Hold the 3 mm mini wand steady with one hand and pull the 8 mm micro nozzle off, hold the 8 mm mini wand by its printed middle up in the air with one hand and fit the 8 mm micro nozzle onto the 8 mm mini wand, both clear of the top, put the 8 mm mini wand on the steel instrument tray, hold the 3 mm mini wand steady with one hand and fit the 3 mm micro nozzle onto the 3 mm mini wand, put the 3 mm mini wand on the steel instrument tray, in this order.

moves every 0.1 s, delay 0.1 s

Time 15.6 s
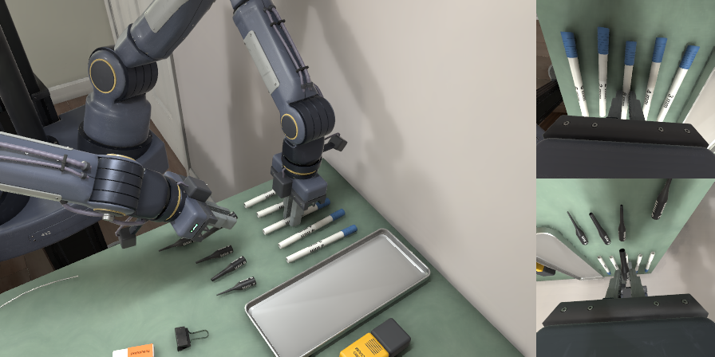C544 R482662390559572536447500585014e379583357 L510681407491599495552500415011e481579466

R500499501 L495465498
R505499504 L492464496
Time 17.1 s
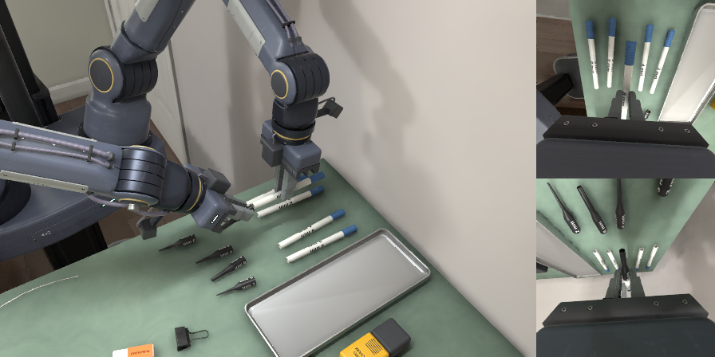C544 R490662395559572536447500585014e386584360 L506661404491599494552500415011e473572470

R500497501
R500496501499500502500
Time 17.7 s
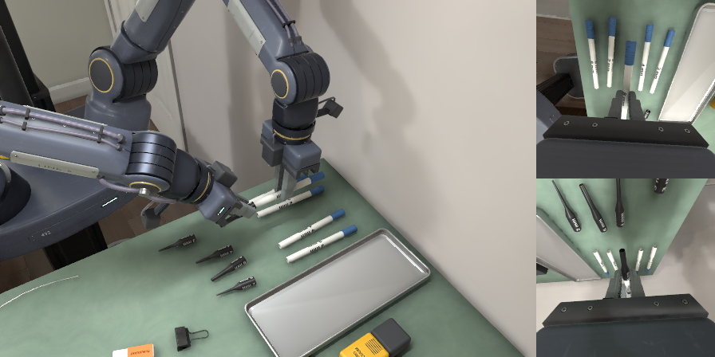C544 R490661395551580532447500585014e388582365 L506661405490599494552500415011e473572470

R500498501493501511500
R499498500495501507500
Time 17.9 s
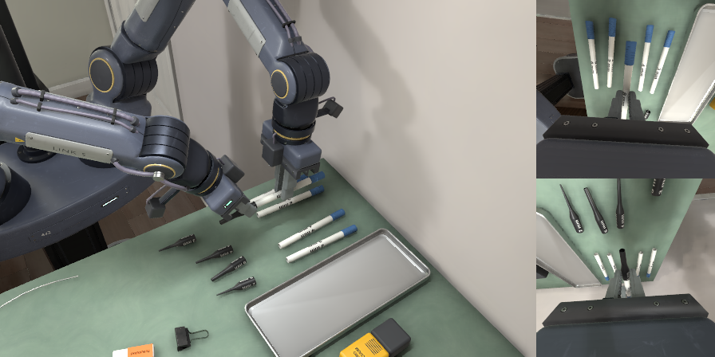C544 R491660395546584529447500585014e392580371 L506661405491599494552500415011e473572470

hold
hold
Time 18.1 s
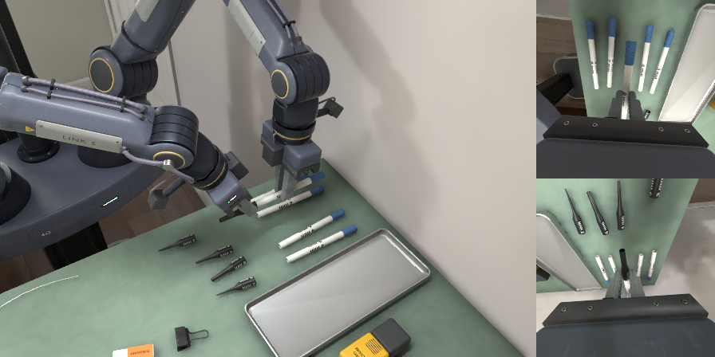C544 R491660395540588525448500585014e394580374 L506661405491599494552500415011e473572470

hold
R502499502
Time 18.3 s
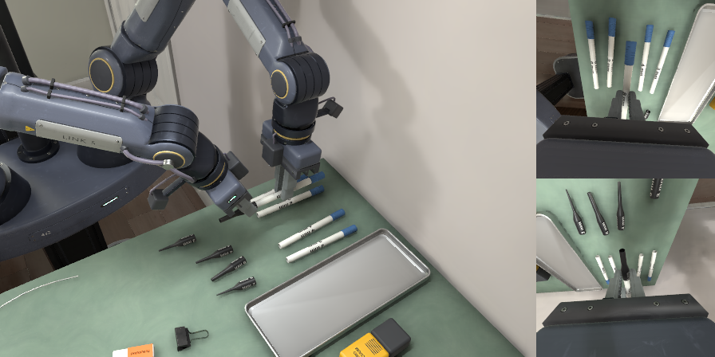C544 R491660395540588524448500585014e394580375 L506661404491599494552500415011e473572470

R504500504
R506500505501500499500
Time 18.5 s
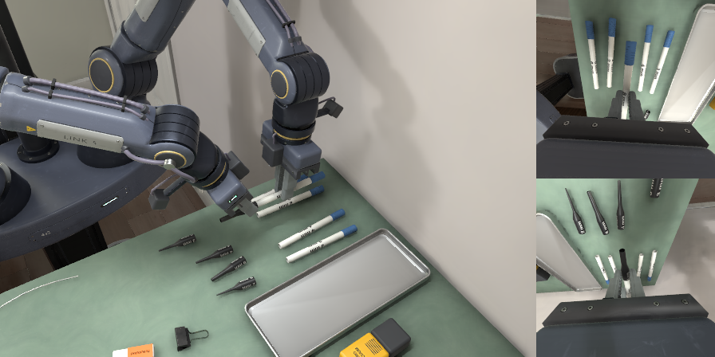C544 R491660396540588524448500585014e394580375 L506661405491599494553500415011e473572470

R507499505 L497499499500500500500
R506499505
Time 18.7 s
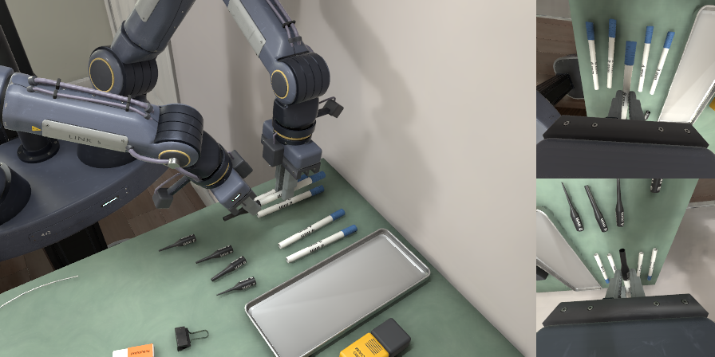C544 R492660396540588525448500585014e395581375 L506661405491599494552500415011e473572470

R506499505501500498500
R506499505
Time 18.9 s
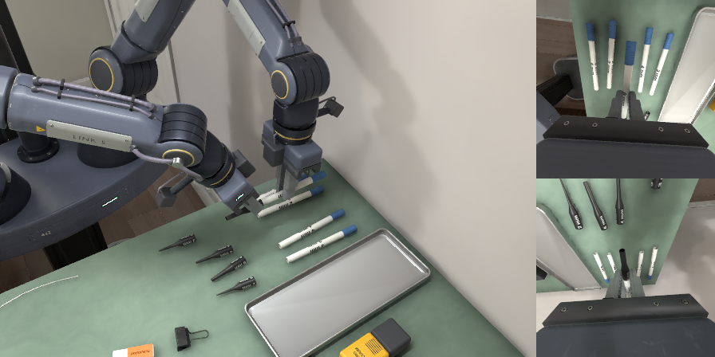C544 R493661397540588525448500585014e396581376 L507661405492600494553500415011e473572470

R506498505
hold
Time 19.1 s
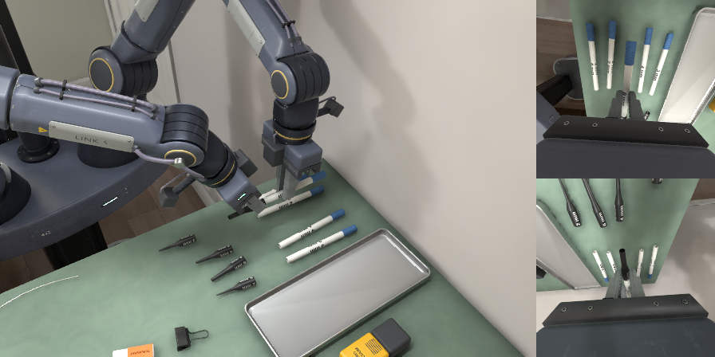C544 R494660397541588525448500585014e397582376 L506661405492599494553499415011e473572470

hold
hold
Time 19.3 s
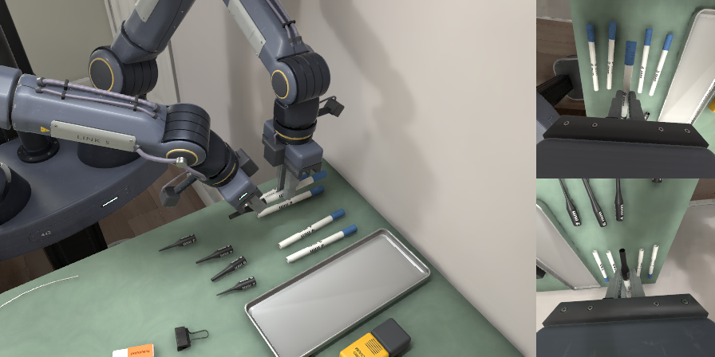C544 R495660398540588525448499585014e397582376 L507661405492600494553499415011e473572470

R499498501500500499500
R497498500
R495499499499500500500
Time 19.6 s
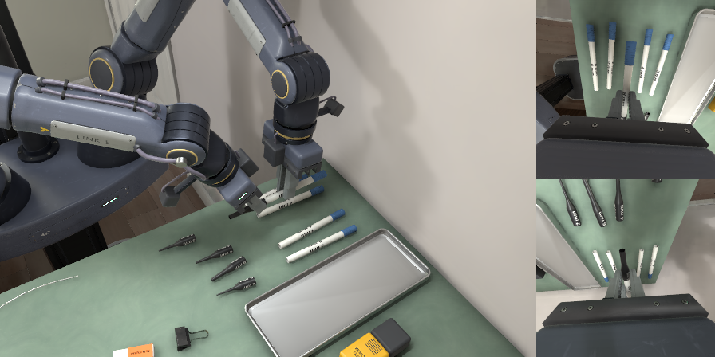C544 R494660397540588525448500585014e397582376 L507661405492600494553499415011e473572470

R495499498 L497499499
R496499499
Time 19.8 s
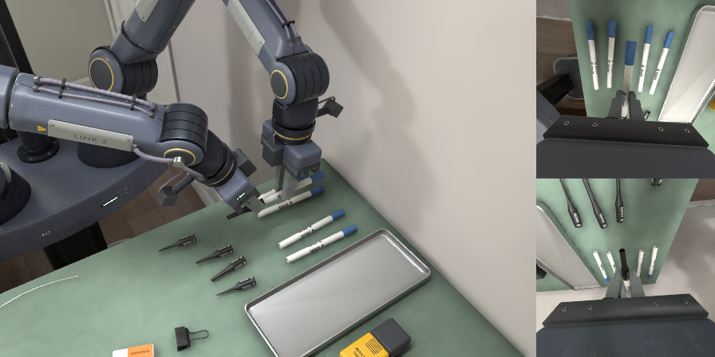C544 R494660397540588525448500585014e396581376 L506661405491599494553500415011e473572470

hold
R497499500500500501500
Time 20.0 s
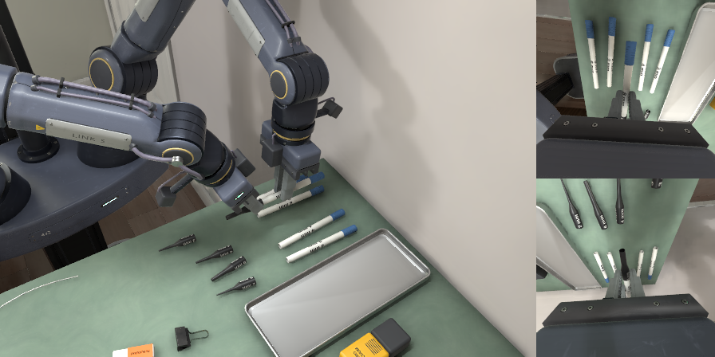C544 R493660397541588524448500585014e396581376 L506661404491599494552500415011e473572470

L500499501
hold
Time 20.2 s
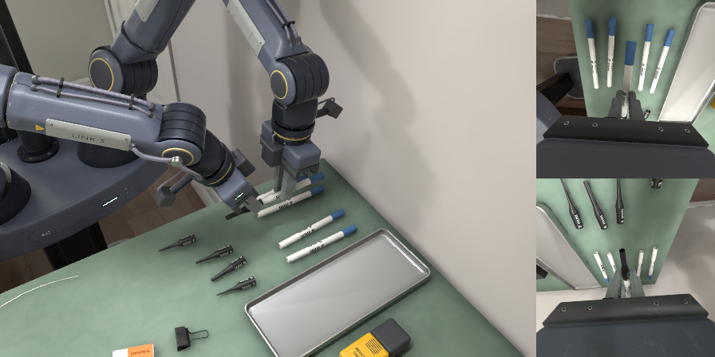C544 R493660397540588524448500585014e396581376 L505661404490599494552500415011e473572470

R498500499500500500514
hold
hold
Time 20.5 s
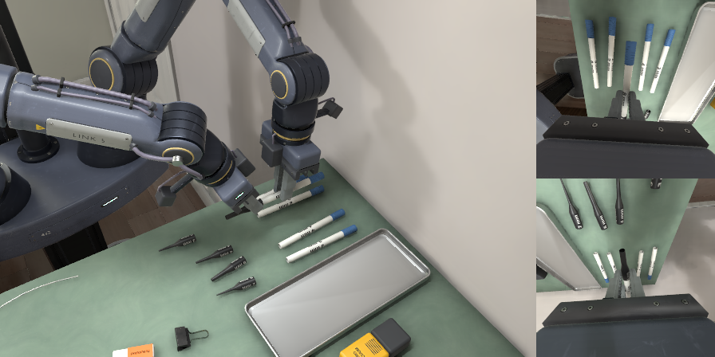C544 R493660397540588524448500585014e396581376 L505661404490599494552500415011e473572470

R497499500
hold
